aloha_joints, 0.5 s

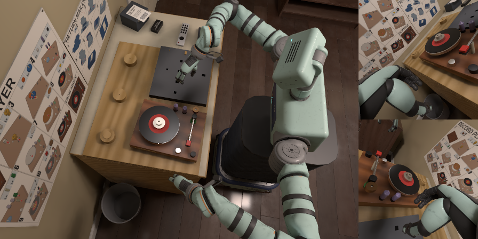R joints 92 59 -46 116 108 -93 61, 504 -66 204, 1 1 -100, 71 70 1, 45, tips 12 11 105, 20 68 105, 5 68 106. L joints 99 118 -82 123 125 -54 21, 457 358 163, -4 -13 -99, -94 33 0, 38, tips 12 -14 104, 18 -64 105, 3 -65 105. Torso joints 147. Base. Camera 488 503 1095, 2 -39 -92, -99 -15 4
[1.723, 2.064, -1.438, 2.138, 2.184, -0.941, 0.366, 0.47, 0.012, -0.014, 0.104, 0.018, -0.064, 0.105, 0.003, -0.065, 0.105, 1.603, 1.029, -0.810, 2.024, 1.888, -1.618, 1.061, 0.55, 0.012, 0.011, 0.105, 0.020, 0.068, 0.105, 0.005, 0.068, 0.106, 0.147, 0.000, 0.000, 0.000]

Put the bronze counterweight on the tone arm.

done
